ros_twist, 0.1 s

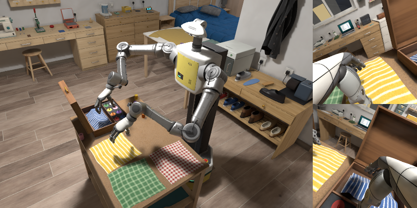R 663 -205 140, 0 21 -98, 100 3 1, 103, tips 9 -8 134, 25 110 136, 7 111 135, -12 111 132. L 688 58 115, 4 -20 -98, -99 -10 -2, 103, tips 9 8 133, 25 -111 135, 6 -111 135, -11 -111 131. Base. Camera 1033 958 1054, -46 -66 -59, -83 55 2

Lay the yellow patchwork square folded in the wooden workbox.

right_twist: {linear: {x: 0.011, y: 0.213, z: 0.000}, angular: {x: -0.12, y: 0.01, z: 0.06}}
right_gripper: {position: 0.103}
right_thumb: {thumb_x: 0.000, thumb_y: 0.000, thumb_z: 0.000}
right_index: {index_x: 0.000, index_y: 0.000, index_z: 0.000}
right_middle: {middle_x: 0.000, middle_y: 0.000, middle_z: 0.000}
right_ring: {ring_x: 0.000, ring_y: 0.000, ring_z: 0.000}
left_twist: {linear: {x: 0.031, y: 0.081, z: -0.009}, angular: {x: 0.12, y: 0.00, z: 0.00}}
left_gripper: {position: 0.103}
left_thumb: {thumb_x: 0.000, thumb_y: 0.000, thumb_z: 0.000}
left_index: {index_x: 0.000, index_y: 0.000, index_z: 0.000}
left_middle: {middle_x: 0.000, middle_y: 0.000, middle_z: 0.000}
left_ring: {ring_x: 0.000, ring_y: 0.000, ring_z: 0.000}
cmd_vel: {linear: {x: 0.000, y: 0.000}, angular: {z: 0.00}}
